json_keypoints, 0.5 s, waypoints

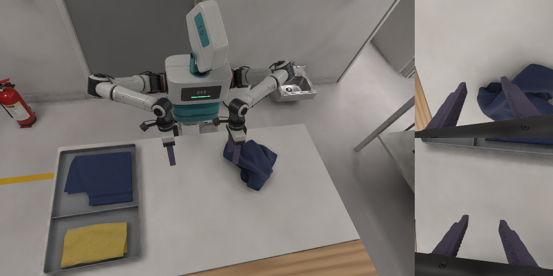R 470 -188 211, 31 9 -95, -95 -1 -31, 61. L 494 89 206, 29 3 -96, -96 1 -29, 69. Base. Camera 1019 -243 1194, -53 20 -83, 19 98 11
{"right": {"points": [433.1, -198.4, 324.8, 508.7, -187.3, 223.7, 431.6, -187.8, 198.6]}, "left": {"points": [459.1, 85.2, 320.6, 451.8, 89.2, 192.8, 537.0, 88.7, 219.0]}, "base": [0.0, 0.0, 0.000]}

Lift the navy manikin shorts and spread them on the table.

{"right": {"points": [433.1, -198.3, 324.8, 508.3, -187.3, 223.4, 431.1, -187.9, 198.6]}, "left": {"points": [497.8, 70.1, 271.2, 454.2, 107.4, 150.6, 570.4, 105.9, 165.0]}}
